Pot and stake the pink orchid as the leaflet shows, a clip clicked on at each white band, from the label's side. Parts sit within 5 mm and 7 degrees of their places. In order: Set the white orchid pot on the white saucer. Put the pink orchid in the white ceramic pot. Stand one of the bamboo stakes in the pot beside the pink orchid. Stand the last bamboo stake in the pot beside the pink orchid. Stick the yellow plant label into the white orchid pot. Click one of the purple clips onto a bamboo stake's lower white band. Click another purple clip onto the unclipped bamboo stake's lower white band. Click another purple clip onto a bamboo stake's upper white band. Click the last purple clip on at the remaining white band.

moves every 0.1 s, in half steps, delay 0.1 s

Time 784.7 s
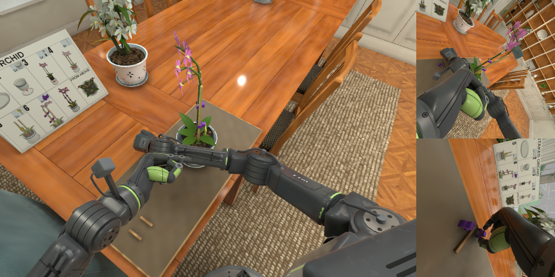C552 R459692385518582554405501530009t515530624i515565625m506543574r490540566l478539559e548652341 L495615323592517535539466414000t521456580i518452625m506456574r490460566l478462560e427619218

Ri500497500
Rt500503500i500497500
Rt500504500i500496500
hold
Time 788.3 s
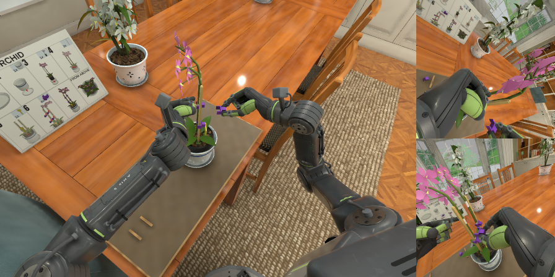C552 R519622374419558495490494599000t516537624i516559625m507545562r490543556l478542551e597668344 L496617374560517578578466447000t521456580i518452625m506456574r490460566l478462560e444619262

R465490510
R477504496t501510497i502490497
R491504495502502500500
hold
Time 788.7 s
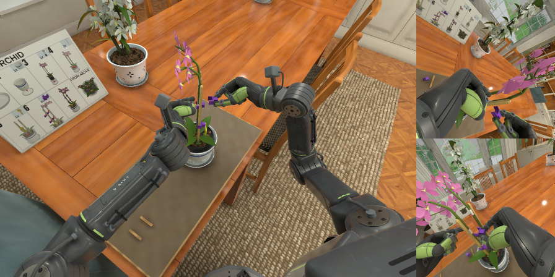C552 R514620377418557490489501599000t516537624i516559625m507545562r490543556l478542551e590663348 L495617373560517578578466447000t521456580i518452625m506456574r490460566l478462560e444619262

L502502498
hold
R499502496
hold
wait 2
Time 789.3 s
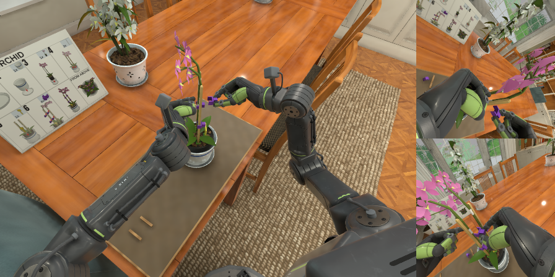C552 R514620377418557491489500599000t516537624i516559625m507545562r490543556l478542551e590663348 L496617374561517578578466447000t521456580i518452625m506456574r490460566l478462560e444619262

hold
L497502496
R499502496 L495500493
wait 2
R499500496
